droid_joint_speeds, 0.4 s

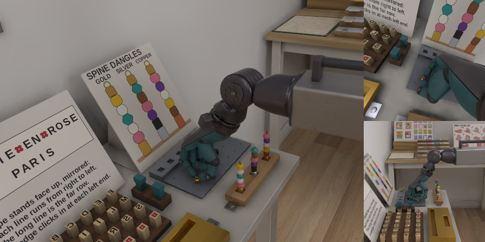R joints -25 89 160 11 -63 16, 675 358 811, -29 25 -92, 94 23 -24, 0, tips 17 34 104, 18 62 104, 7 35 85, -8 31 77, -18 32 68. Torso joints 528. Base. Camera 186 635 1300, 76 -39 -51, -51 -85 -11

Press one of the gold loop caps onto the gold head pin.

[-0.02, 0.02, -0.005, -0.07, 0.02, -0.01, 1.00, 0.000, 0.000, 0.000, 0.000, 0.000, 0.000, 0.000, 0.000, 0.000, 0.000, 0.000, 0.000, 0.000, 0.001, 0.006, 0.000, 0.000, 0.000, 0.000]
